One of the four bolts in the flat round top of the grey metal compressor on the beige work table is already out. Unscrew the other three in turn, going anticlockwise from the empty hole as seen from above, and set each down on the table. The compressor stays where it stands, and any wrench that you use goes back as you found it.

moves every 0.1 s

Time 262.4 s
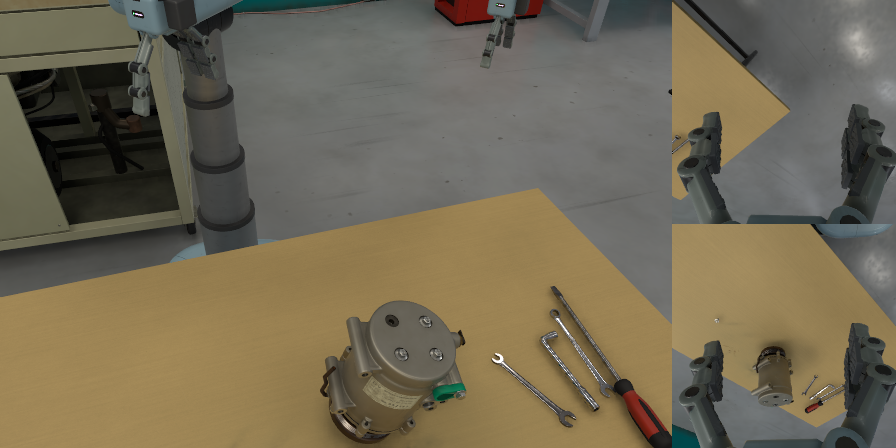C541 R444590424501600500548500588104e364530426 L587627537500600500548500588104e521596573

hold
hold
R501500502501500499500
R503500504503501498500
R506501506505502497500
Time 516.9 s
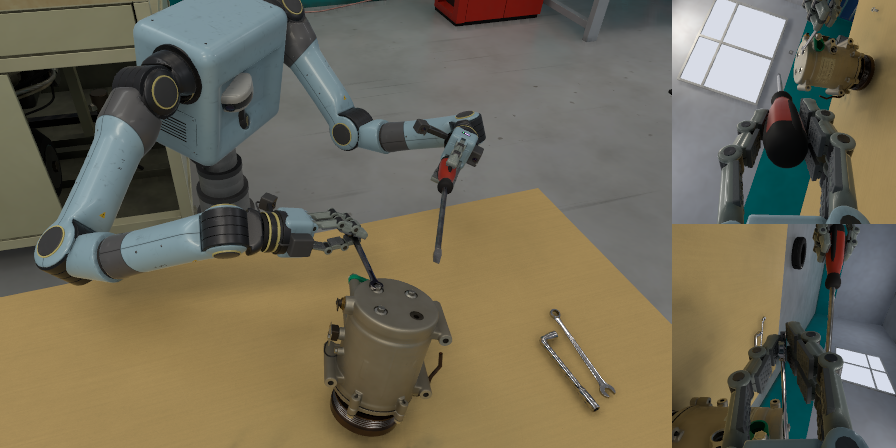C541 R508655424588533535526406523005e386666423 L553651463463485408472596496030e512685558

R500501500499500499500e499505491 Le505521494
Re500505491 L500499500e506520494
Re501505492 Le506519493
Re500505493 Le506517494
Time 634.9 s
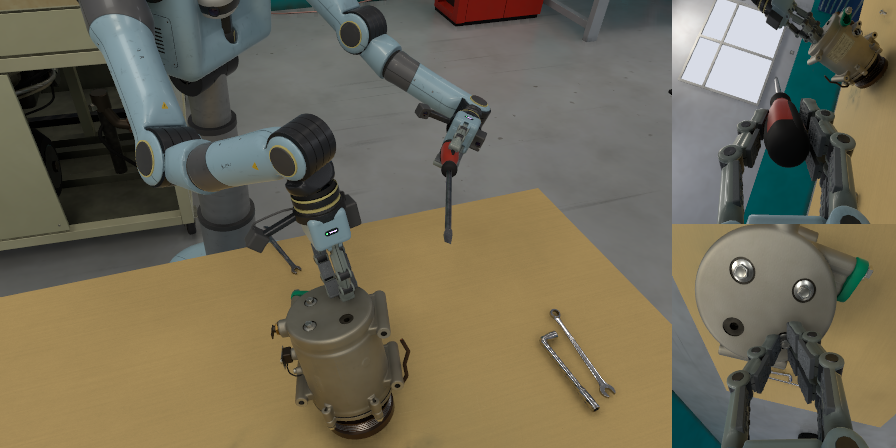C541 R503646384526595483468525591007e432627439 L553642463463486408473596496030e515622561

R500501500486446509500
R500501500486446509500
R500501500486446509500
R500501501486446509500
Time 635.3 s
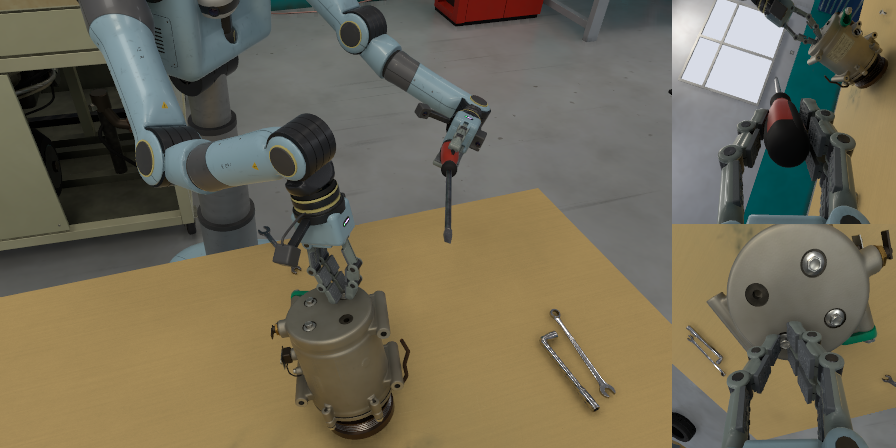C541 R503646384526595484409530530007e432627439 L553642463463486408473596496030e515622561

R500501501486446509500
R500501501486446509500
R500501500486450509500
R500501500491467506500
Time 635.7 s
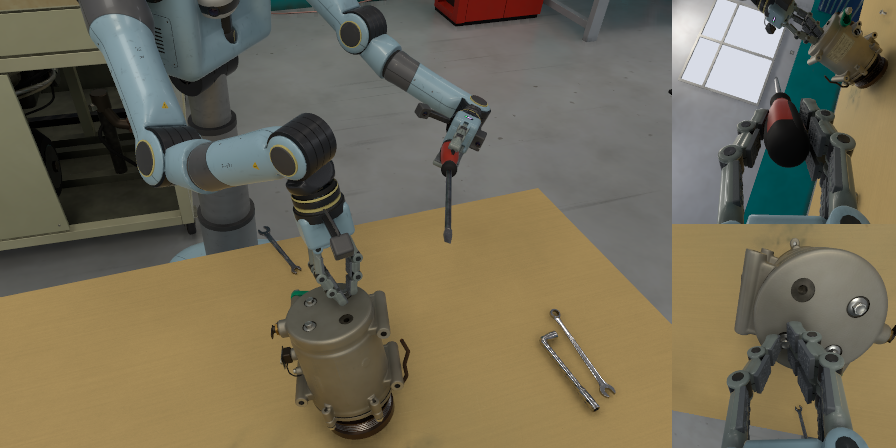C541 R503646384525595483411516457007e432627439 L553642463463486408473596496030e515622561

R500501500496486502500
hold
hold
R500501500500500500516
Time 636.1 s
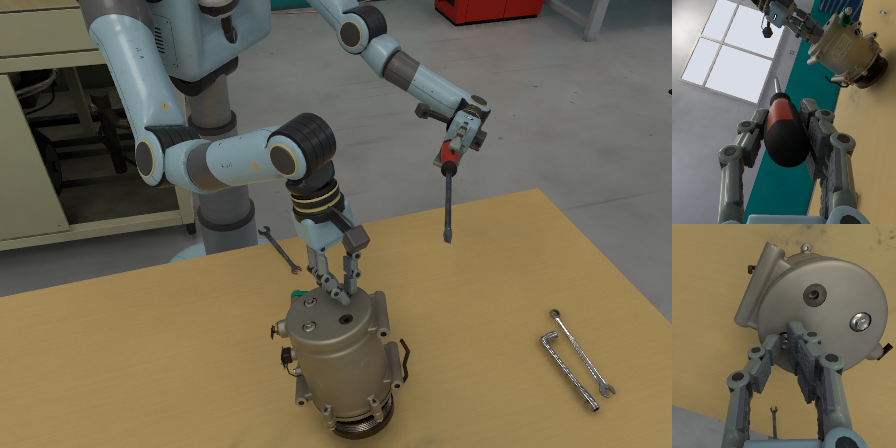C541 R503646384526595483417512445007e432627439 L553642463463486408473596496030e515622561

hold
hold
hold
R499502500502505499500
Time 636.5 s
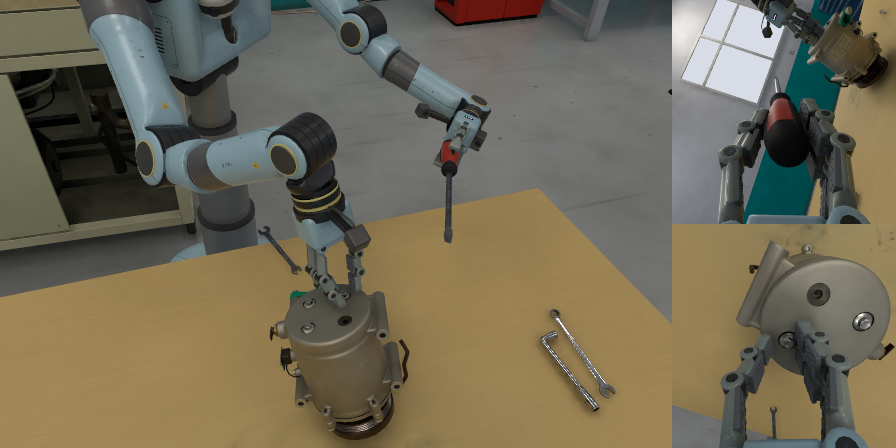C541 R503646384526595483417512445023e432627439 L553642463463486408473596496030e515622561

R499501500506524496500
R500500499512545493500
R500500499515558490500
R500500499516561490500
